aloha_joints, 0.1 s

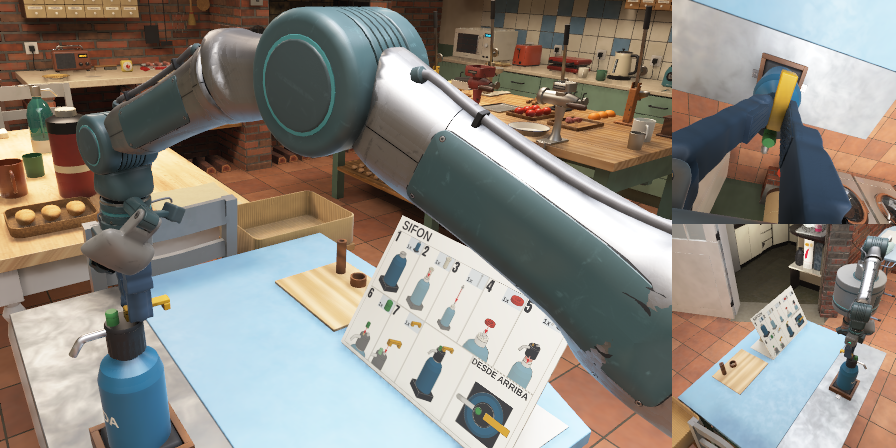R joints 74 59 55 0 66 -76, 231 -702 1067, 1 0 -100, -2 100 0, 15. Torso joints 332. Base. Camera 376 -3 1496, -52 -75 -40, -83 56 3
[1.294, 1.033, 0.957, 0.007, 1.144, -1.321, 0.16, 0.332, 0.000, 0.000, 0.000]

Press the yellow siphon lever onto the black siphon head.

[1.294, 1.049, 0.955, 0.005, 1.132, -1.319, 0.09, 0.332, 0.000, 0.000, 0.000]
